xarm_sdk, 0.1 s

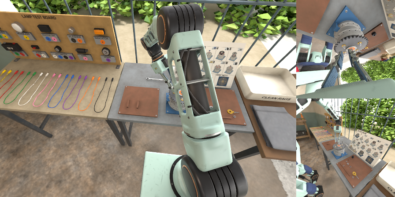R 472 44 153, -41 -57 -71, 81 -58 0, 21. Base. Camera -8 143 710, 57 6 -82, 11 -99 0
arm.set_servo_cartesian([471.9, 44.1, 153.3, -179.6, 44.5, 54.8])
arm.set_gripper_position(132)
base.move(0.0, 0.0, 0.0)

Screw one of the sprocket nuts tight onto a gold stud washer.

arm.set_servo_cartesian([471.1, 33.0, 198.3, -180.0, 40.2, 55.1])
arm.set_gripper_position(149)
base.move(-0.1, 0.1, 0.0)
